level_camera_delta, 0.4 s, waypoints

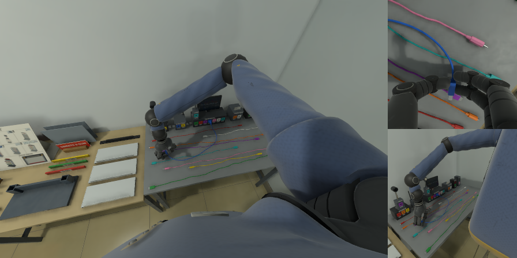R -188 812 445, 0 100 4, -83 3 -56, 4, tips 0 -15 158, 15 11 159, -15 14 160. Base. Head -12 50. Camera 1622, 0 77 64, 100 0 0

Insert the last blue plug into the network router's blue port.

R511500502501556500496t500520487i500485492m500482490 B500500500
